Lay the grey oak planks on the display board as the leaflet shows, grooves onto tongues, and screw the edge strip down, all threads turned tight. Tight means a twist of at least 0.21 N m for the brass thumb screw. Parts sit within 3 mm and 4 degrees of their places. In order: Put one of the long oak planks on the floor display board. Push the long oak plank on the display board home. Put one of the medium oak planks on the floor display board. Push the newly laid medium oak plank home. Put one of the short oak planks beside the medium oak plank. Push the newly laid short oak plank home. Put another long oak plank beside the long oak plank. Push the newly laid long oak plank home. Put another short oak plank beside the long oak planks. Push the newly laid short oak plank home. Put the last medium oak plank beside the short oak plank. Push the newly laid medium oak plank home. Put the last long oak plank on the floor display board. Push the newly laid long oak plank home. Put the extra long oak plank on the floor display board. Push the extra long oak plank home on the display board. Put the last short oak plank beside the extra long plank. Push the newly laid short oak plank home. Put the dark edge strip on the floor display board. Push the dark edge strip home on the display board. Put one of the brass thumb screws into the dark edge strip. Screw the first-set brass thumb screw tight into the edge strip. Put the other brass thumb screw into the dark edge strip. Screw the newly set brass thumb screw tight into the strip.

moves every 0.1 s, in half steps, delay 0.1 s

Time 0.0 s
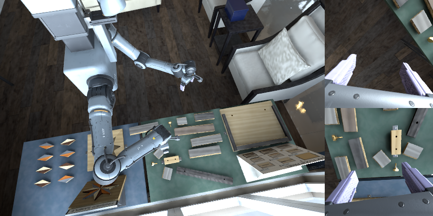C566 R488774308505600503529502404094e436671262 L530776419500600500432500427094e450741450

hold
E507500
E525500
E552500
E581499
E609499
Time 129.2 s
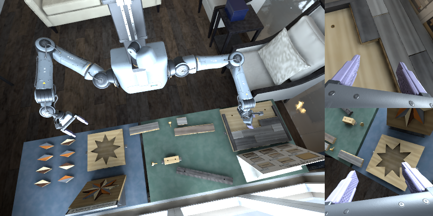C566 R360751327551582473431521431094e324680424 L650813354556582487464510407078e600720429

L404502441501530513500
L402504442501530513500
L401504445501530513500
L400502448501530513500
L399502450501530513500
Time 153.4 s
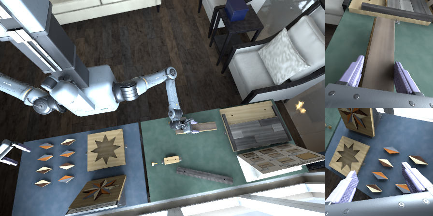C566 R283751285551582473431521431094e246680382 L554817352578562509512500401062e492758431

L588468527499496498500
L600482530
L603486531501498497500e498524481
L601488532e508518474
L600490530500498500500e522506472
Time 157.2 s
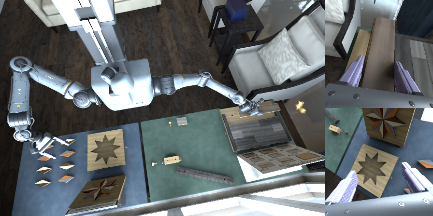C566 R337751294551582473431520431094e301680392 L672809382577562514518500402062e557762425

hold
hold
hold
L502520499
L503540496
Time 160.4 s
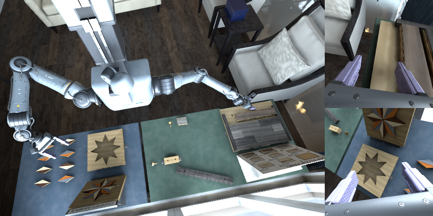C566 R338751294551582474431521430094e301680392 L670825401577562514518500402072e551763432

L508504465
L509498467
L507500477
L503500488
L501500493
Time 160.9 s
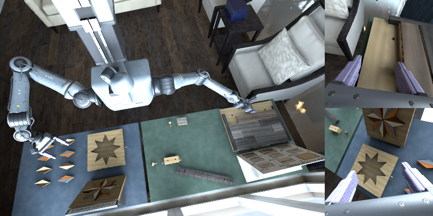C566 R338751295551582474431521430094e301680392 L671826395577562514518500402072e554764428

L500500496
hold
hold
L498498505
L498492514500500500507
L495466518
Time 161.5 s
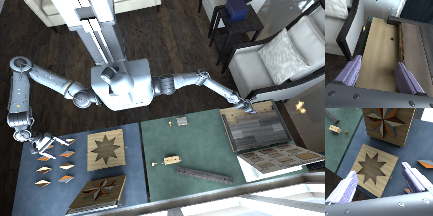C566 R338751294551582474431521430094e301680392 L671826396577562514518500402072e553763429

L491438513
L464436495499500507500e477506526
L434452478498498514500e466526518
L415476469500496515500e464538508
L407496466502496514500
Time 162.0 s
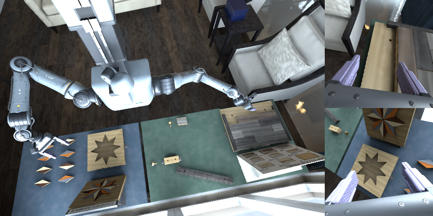C566 R338751295551582473431521430094e301680392 L658812393572568514519501402079e546767435

L403504468502496514500
L402506471501496513500
L402506475503496512500
L399506479506496508500
L400506480505498506500
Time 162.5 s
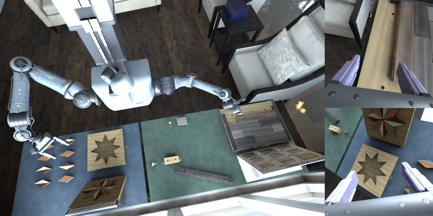C566 R338751294551582473431520430094e301680392 L631813386565574519522506403079e532782431

L401506482504498505500
L402504484504500500500
L400504485505500496500e438506529
L401504487504502494500e455476561
L404502488500504491500e485444582
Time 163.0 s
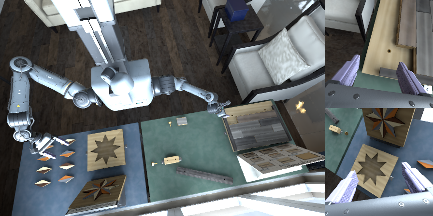C566 R338751294551582474431521430094e301680392 L603813381566572521521509403079e515787435

L407500486496506486500e532400597
L408502483494506483500e576378582
L420504484493506486500e586398542
L439504487490506489500e568436508
L465504492493504494500e536474496
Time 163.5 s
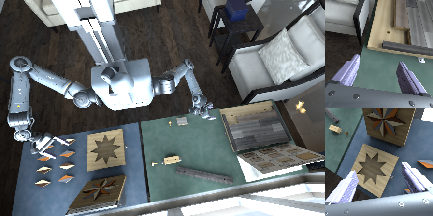C566 R338751295551582474431521430094e301680392 L581813377577562513516501401079e532760451

L488504499e508498498
L498504501500500500500e496506497
L500502500
hold
hold
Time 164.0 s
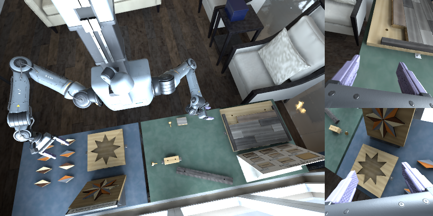C566 R338751295551582474431521430094e301680392 L579813377578561512515500401079e534760451

hold
L498502501
hold
L499500503
hold
hold
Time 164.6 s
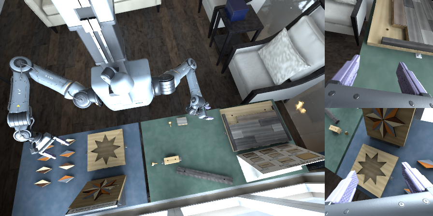C566 R338751295551582474431521430094e301680392 L579813378578561512515500401079e534760451

hold
B500496500
B500486500
B500473500
B500461499
B500450499
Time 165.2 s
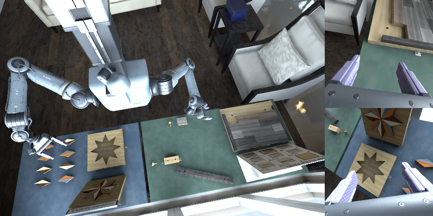C566 R330751293551582474431521431094e291680390 L572813376578561512515500401079e523760449

B500443499
B500441499
L497502499 B500442499
B500445499
B500453499
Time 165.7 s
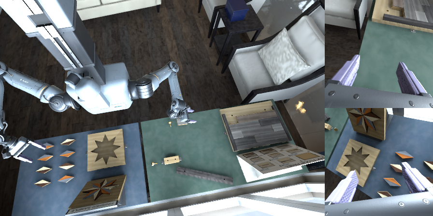C566 R298751288551582473431521431094e259680385 L539814370578562512515500401079e492760443

B500463499
B500476500
B500489500
hold
hold
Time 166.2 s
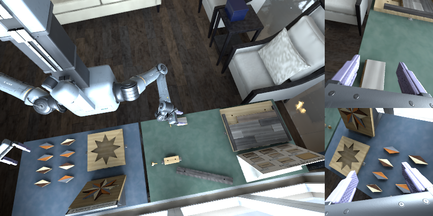C566 R283751285551582473431521431094e247680383 L524814367578562512515500401079e480760441

hold
hold
hold
hold
L502524504e526494485
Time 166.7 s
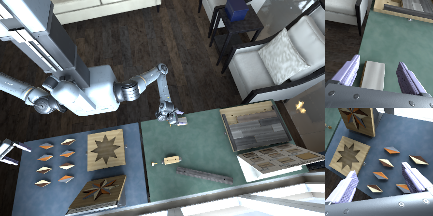C566 R284751286551582473431521431094e248680383 L525814367578561512515500401079e481760441

L501552506e561478469
L502562504e582464454
L503562505e578466445
L502550504
L500534500
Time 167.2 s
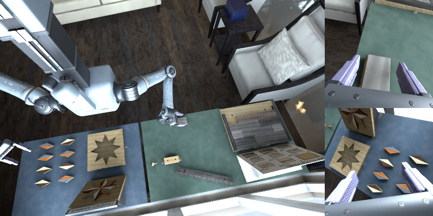C566 R284751286551582473431521431094e247680383 L526828368578561511514500401079e500752428

L498516501
hold
hold
L500500500500500500460
L500500500500500500460
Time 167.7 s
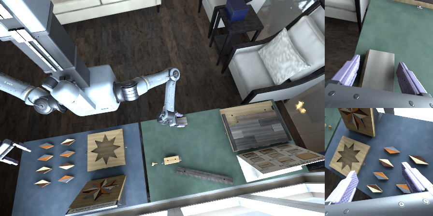C566 R283751286551582473431521431094e247680383 L526831368578561512515500401079e501751426

L500500500500500500460
hold
hold
L500500500500500500460
L500500500500500500490
L500500500500500500490
L500500500500500500490
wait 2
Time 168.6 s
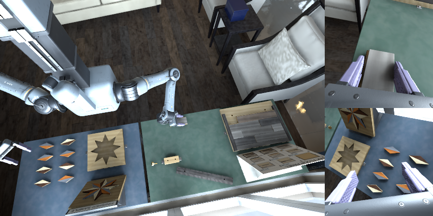C566 R283751286551582473431521431094e247680383 L526831368578561512515500401062e502751426

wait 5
L502500499
hold
hold
hold
L500474500
L504448498501500502500
L521434497504498503500
L542432491504496505500
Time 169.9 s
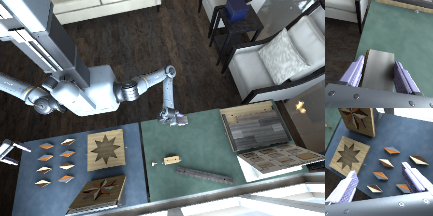C566 R283751286551582473431521431094e247680383 L528821368577563513515501401062e488758436

L568452485505496506500
L589476482503496507500
L601490479502496508500
L603496480500498509500
L602498482499500507500
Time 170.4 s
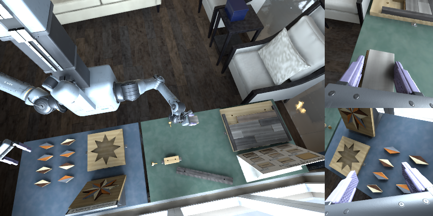C566 R283751286551582473431521431094e247680383 L551815364570569518519506402062e476780426

L604498486496500506500
L606498490495502504500
L606498494494502501500
L605496501493502499500e562424504
L605496506494504496500e547438497
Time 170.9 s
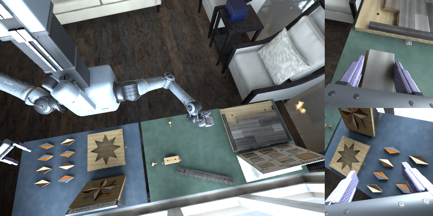C566 R284751286551582473431521431094e247680383 L580815362568572514518502402062e497763423

L604496515495504494500
L602496524495504494500
L600496532496502491500e523472489
L597496540499500489500e515488486
L591496552503500488500e515484486
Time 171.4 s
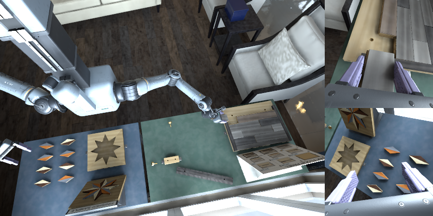C566 R283751286551582473431521431094e247680383 L608814370572568511517498401062e504754421

L584494560503500488500
L568494559504498489500
L549496547505498491500
L526498527504498494500
hold
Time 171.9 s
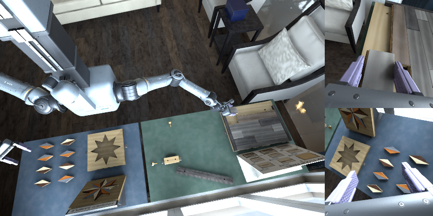C566 R283751286551582473431521431094e247680383 L624814384577562513517500402062e508749418

hold
hold
hold
L499524498
L497550499
L496556497
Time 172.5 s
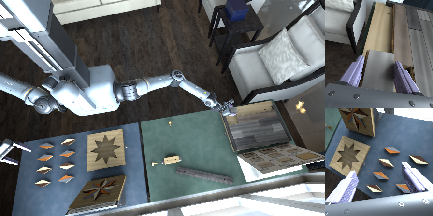C566 R284751286551582473431521431094e247680383 L624819384578561514518500402062e508751416

L497548499
L495528498
L489510496
L493502486
L500500478
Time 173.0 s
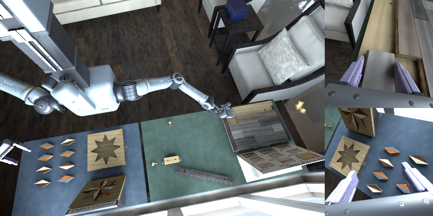C566 R284751286551582473431521431094e247680383 L622826383578561514518500402062e509753414

L501500479
hold
L497500499
hold
L498500496
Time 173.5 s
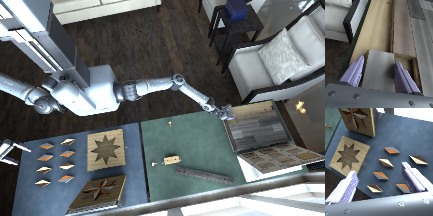C566 R284751286551582473431521431094e247680383 L623826380578561514518500402062e509753412

L502500481
L505502464
L506500462
L505500473500500500511
L501500488
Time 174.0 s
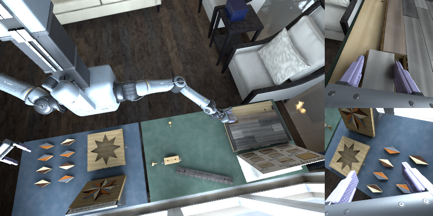C566 R283751285551582473431521431094e247680383 L624826373578561514518500402062e511754407

hold
hold
hold
hold
L500496500
L500478500
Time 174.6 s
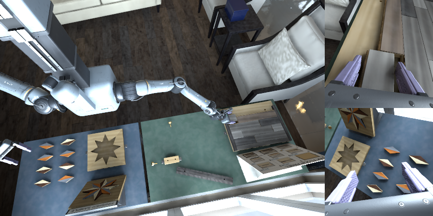C566 R283751286551582473431521431094e247680383 L624826372578561514518500402073e511754407

L499460503
L495466527
L487484557
L480498583e467500562
L477502591e455516564
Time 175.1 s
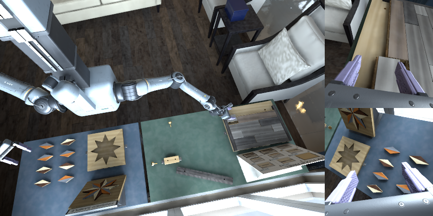C566 R283751286551582473431521431094e247680383 L621819383578561514518500402073e507751418

L484516565e467520538
L496532529e487518506
L502532504e500512491
L501522493
L502510481
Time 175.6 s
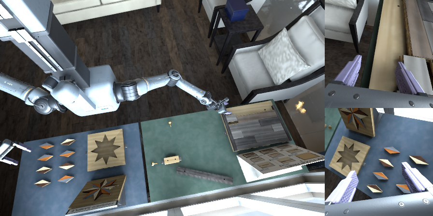C566 R283751286551582473431521431094e247680383 L619826392578561514518500402073e503755421

L505504469
L506500466
L504500476
L501502488
L500500496
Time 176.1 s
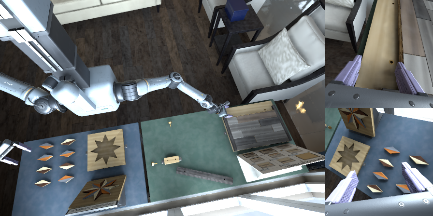C566 R283751286551582473431521431094e247680383 L620826386578561514518500402073e505756417

L500500496
hold
L500500496
hold
L501500497
L500496504
L497488512500502500490
L498458514
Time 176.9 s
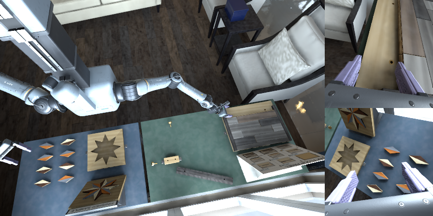C566 R283751285551582473431521431094e247680383 L620825386578561513517500401073e505755419

L501428506497500499500e484496527
L511414477488502494500e485508516
L520416449480504492500e496510497
L527422427474506488500
L531426417471506485500
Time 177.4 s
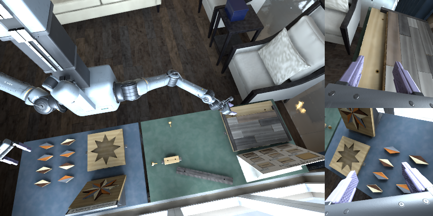C566 R283751286551582473431521431094e247680383 L624803377582558503514485402062e503756421

L529426417468506484500
L528422425468506484500
L527416432469506481500
L525408435469506481500
L522404443469506481500
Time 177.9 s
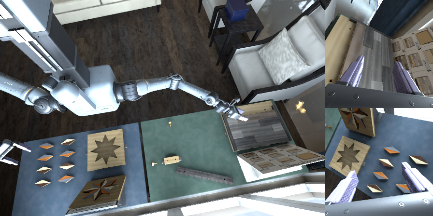C566 R283751286551582473431521431094e247680383 L632780357589542483504455411062e507756415

L521400450469504481500
L520396457469504481500
L517394465468502480500
L514392473468502480500
L511390481470502479500
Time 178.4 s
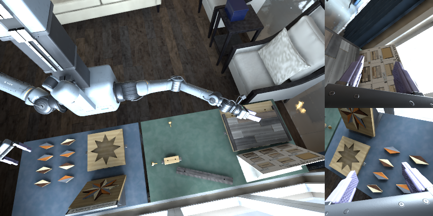C566 R283751286551582473431521431094e247680383 L637751346594517471491431428062e510755410

L509388491470500479500
L507388501470498479500
L502390510470498479500
L500390518470498479500
L499392527470496479500
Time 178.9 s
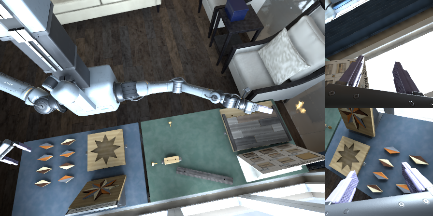C566 R283751286551582473431521431094e247680383 L638720347595490471476417450062e511755406

L496394533470496479500
L494398543470494479500
L491404551470492479500
L488410559468492480500
L484414565469492481500
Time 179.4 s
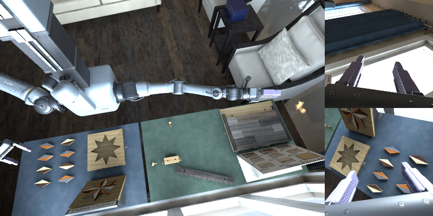C566 R283751286551582473431521431094e247680383 L636692360592464484461412474062e513754402

L483420572471490481500
L481426577471488481500
L479434585469488481500
L476440589469488481500
L474450594470486483500
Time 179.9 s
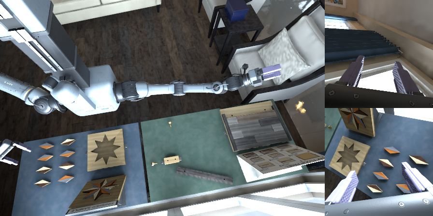C566 R283751286551582473431521431094e247680383 L630672382584446506447416495062e514754399

L472458595471484485500e503496496
L469468599471484485500
L468476601471484485500
L468486604469484486500
L467494602470482488500
